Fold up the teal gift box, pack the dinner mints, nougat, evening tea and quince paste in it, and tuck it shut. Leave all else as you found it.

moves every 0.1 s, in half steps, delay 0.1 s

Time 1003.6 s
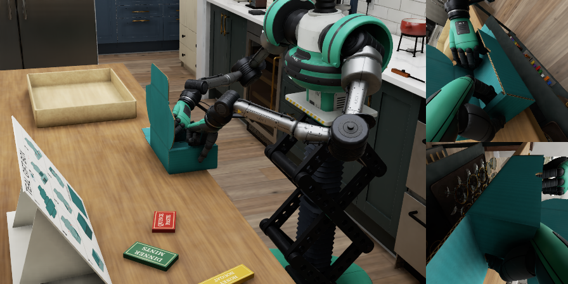C523 R465671660427565477531502405000t515540624i521552626m505552624r487551620l471549609e536641762 L494666614478596483538493408003t516460622i524442624m507442624r490457556l478458551e586628565

L499504496513500499500
Ri497484493m500493497 L501504496511500500500
hold
Rt502531485i496486494
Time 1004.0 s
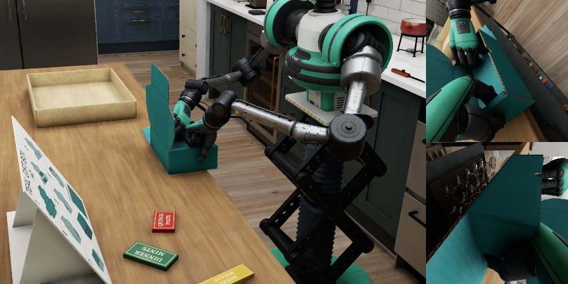C523 R464670659426563477531501405000t519539624i526551626m505551624r487551620l472549609e537641762 L494666614479597488538497407003t516460622i524442624m507442623r490457556l478458551e587628565

Rt501534482i492482491r501498500l500499500
Lt503476489i497510497m498514493
L500510497501500499500t502479491i498508497m498512494
Rt503533483i495480491m499493496r500497499l502497499 L500518497t502482492m499511494
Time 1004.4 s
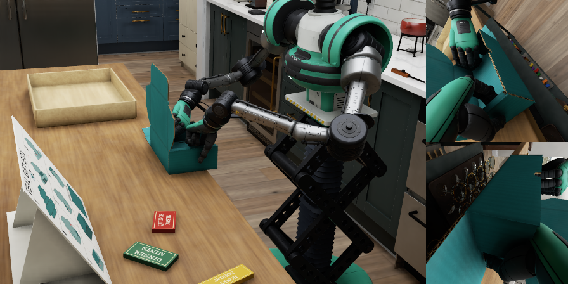C523 R465671660426563476531501405000t517539624i524551626m505551624r488551621l472550610e537641762 L494666614479597488538497407003t515460622i524442624m507442623r490457556l478458551e587628565

L500526497501498496500t502483493i499507498m499510495
L499532496t502484494i499505499m499509496
L500538494i499506498m500507498
L500544494500500494500t502484494m500506498
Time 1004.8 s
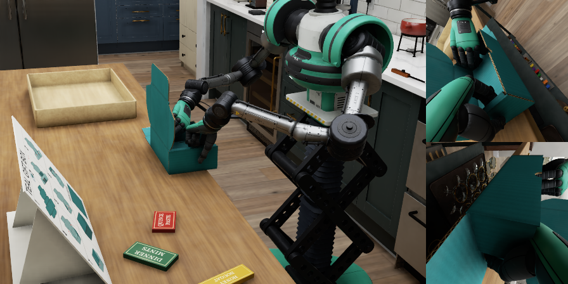C523 R465671660427564477531502405000t516539624i522551626m503551624r487551621l471549610e536641762 L494666614479597489538498408004t515461623i523443624m505442623r490456555l478458550e587628565

hold
Lt502484494
hold
L501542493
Lt502487495i499503499m500504499
Rt505533483i497481491l501498499 L501546493t502490497i499501500m500502500
L501550493t501493498i499500500m500501500
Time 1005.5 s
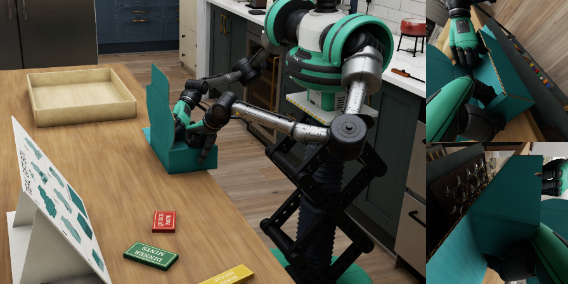C523 R465671660427564477531502405000t516539624i522551626m503551624r487551621l471549610e536641762 L494667614479597488538497408005t515463623i523444624m506443623r490457554l478458550e587628565

L503552492t501494498i500499500m500500501
L503554492t501495499m500499501
Ri498480490 Lt500496499i501499501r500500503
Li500498501r500500505l501501501
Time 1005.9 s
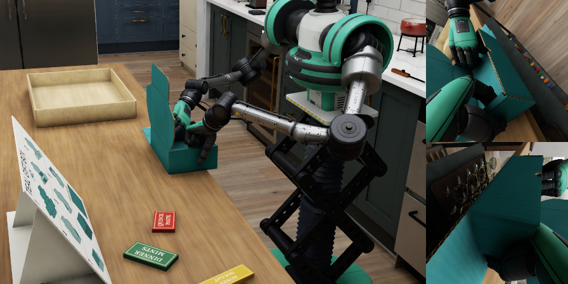C523 R465671660427564477531502405000t516540624i521552626m503551624r487551621l471549609e536641762 L494667615477597488538497407008t515465624i523443624m506442624r490457552l478458550e587629565

Lt500496499m500499500l501501502
Ri497481491m501493496l501498499 Li500499500r500500506
Lr500500507l501501502
Lt500496499r500501507l501501502
hold
Lt500497499r500500508
Lm501499500r500500508l500500501
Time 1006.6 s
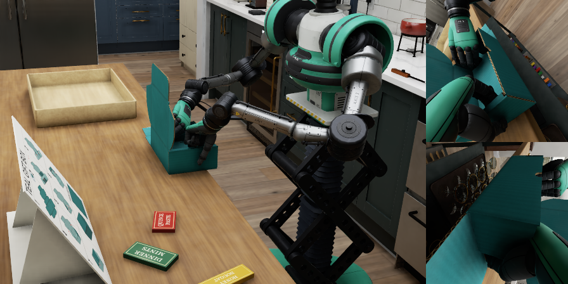C523 R465671660427564477531502405000t516540624i521552626m503552624r487551621l470549609e536641762 L494667615477597488538497408010t515466624i523441625m506441624r490458552l478460554e587629565

hold
hold
L506552489
Lr500501507
Rt506532484l500498499
hold
Ll501500501
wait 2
